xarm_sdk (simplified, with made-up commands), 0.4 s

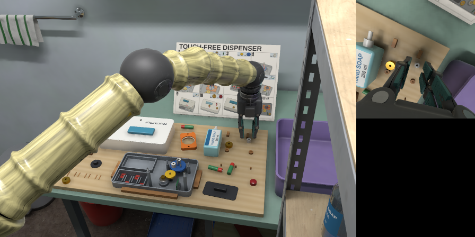R 733 -865 74, 0 0 -100, -4 -100 0, 31. Base. Camera -252 -736 866, 80 10 -59, 6 -99 -8
arm.set_servo_cartesian([732.5, -865.2, 73.8, 179.8, -0.1, -2.4])
arm.set_gripper_position(233)
base.move(0.0, 0.0, 0.0)

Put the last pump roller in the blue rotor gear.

arm.set_servo_cartesian([731.5, -867.0, 60.5, 179.8, -0.1, -2.6])
base.move(-0.1, 0.0, 0.0)
